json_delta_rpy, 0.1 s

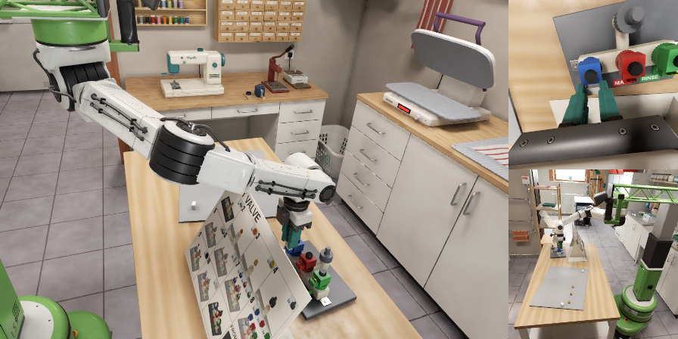R 808 -228 102, 0 0 -100, 17 -99 0, 21. Base. Camera 466 -865 769, 28 80 -53, 96 -29 7

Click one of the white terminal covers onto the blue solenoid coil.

{"arm": {"grip": 0.34}}
